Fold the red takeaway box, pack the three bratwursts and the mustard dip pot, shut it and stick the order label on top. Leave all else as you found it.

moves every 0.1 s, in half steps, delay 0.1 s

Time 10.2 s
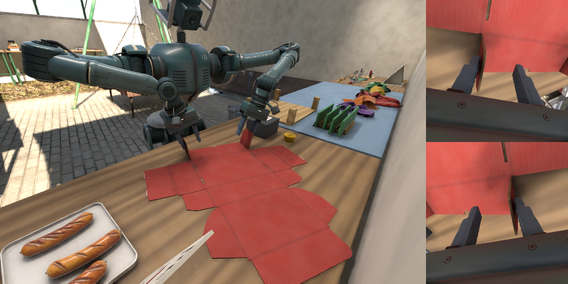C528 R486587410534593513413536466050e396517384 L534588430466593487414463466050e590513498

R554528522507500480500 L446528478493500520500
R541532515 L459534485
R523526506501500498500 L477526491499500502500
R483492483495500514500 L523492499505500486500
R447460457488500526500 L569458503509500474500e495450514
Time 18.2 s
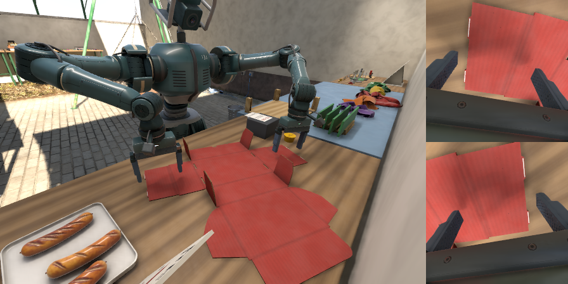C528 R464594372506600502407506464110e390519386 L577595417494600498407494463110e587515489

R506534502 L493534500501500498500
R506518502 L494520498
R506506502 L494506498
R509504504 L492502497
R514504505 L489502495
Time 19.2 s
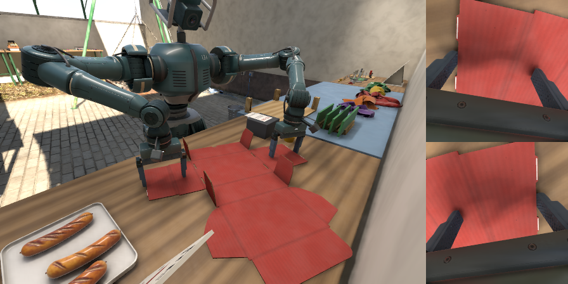C528 R466599373503600502407503463110e394520384 L575599417497600499407496463110e586517486

R519458509502500494500e500482503 L480458493
R527450510e503478502 L473452490498502506500
R533448512504500488500 L465450487496502512500
R541452515507500483500 L459454485493502517500
R546458519507498480500 L453458483491500519500
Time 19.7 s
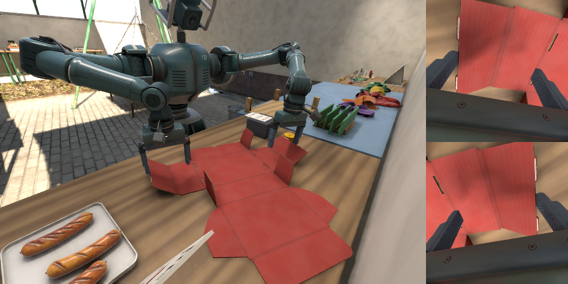C528 R470587374506600503407507464110e395516385 L570588415493600498407493463110e586513487

R544468517506498482500 L457468484494500518500
R518490506502498494500 L485492494499502504500
R487512493498500506500 L515514506503500492500e497492498
R466526485497500508500 L535526513504500491500
R459528485499500504500 L540526517
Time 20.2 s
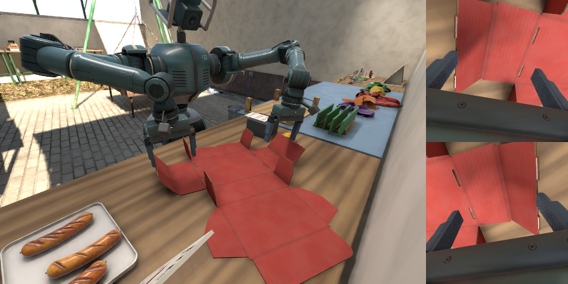C528 R473583376509600504407509464110e396514385 L567584414491600497407491463110e585511487

R471518489 L531518512
hold
hold
R500500500
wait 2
R486522495498498499500 L514522508
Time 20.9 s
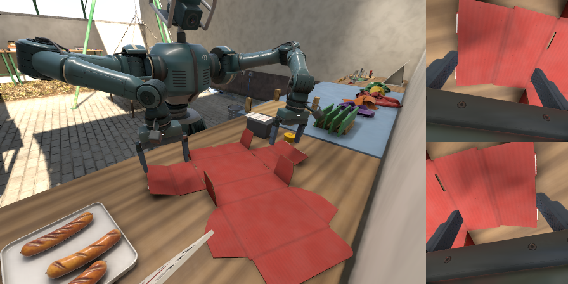C528 R469586374508600504407508464110e392516386 L572587416492600497407491463110e587512489

R475544490 L526544512498498499500
R481560491 L520560510
R497556498e509512494 L503558502
R509534504500500497500 L491534496
R518502506501500496500 L483504493499500504500
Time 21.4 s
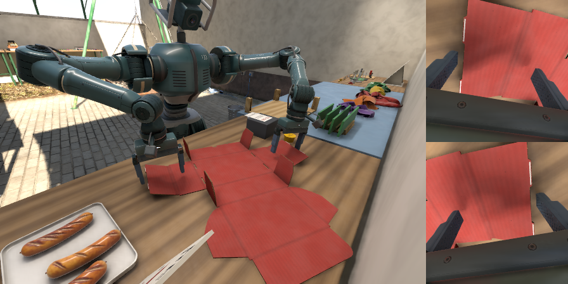C528 R465597372508600503408509463110e391520385 L575598418492600497408491463110e588517489

R519478509502500494500 L480478493497500508500
R517464507503500492500 L482466494496500509500
R523456509505500486500 L477456491495502514500
R531454512507500480500 L469454488493502517500
R543460516509500477500 L457458484491500523500e501490508
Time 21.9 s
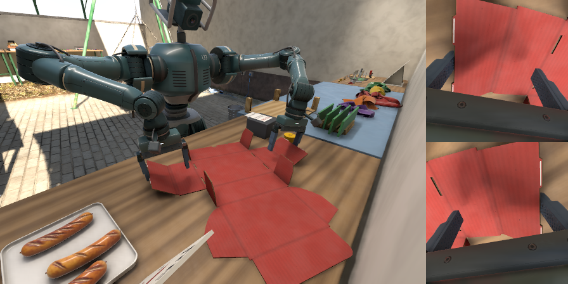C528 R470592374515599505408515463110e390519386 L571593416486599494408484463110e588517490

R554466522510500475500 L445464480491500526500e500498503
R560480524512500474500 L440480476491500526500e501512496
R563494526510500475500 L436496476491500526500e500520490
R561512525509500477500 L437512474491500523500
R561524525508500479500 L440524476490502520500
